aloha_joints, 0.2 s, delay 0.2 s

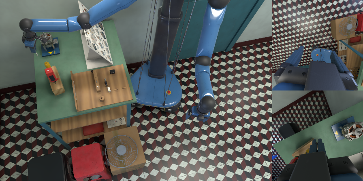R joints 67 54 49 -3 -91 14, 334 -843 217, 3 -20 -98, -99 -15 0, 8. L joints 2 28 81 0 -109 -2, 594 231 130, 0 0 -100, 0 -100 0, 94. Torso joints 742. Base. Camera 1103 -108 1356, -46 -3 -89, -15 99 4
[0.030, 0.488, 1.421, 0.000, -1.909, -0.030, 1.00, 1.172, 0.941, 0.850, -0.045, -1.594, 0.246, 0.08, 0.742, 0.000, 0.000, 0.000]

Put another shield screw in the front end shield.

[0.030, 0.488, 1.421, 0.000, -1.909, -0.030, 1.00, 1.325, 0.928, 0.822, -0.019, -1.557, 0.089, 0.00, 0.742, 0.000, 0.000, 0.000]
